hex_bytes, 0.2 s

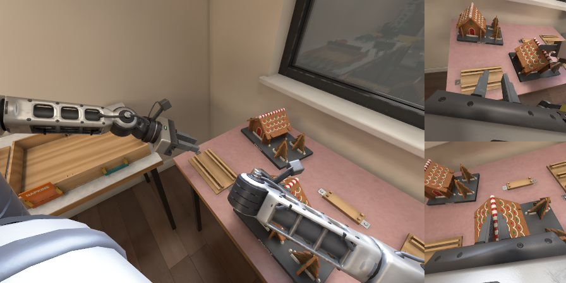R 195 425 270, 62 64 45, 59 0 -81, 11. L -59 384 405, 79 57 21, 26 -1 -97, 28. Base. Camera 568, 0 68 74, 100 0 0

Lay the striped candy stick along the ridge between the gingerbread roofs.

800800800800800800ED3800800800800800800BEA800800800
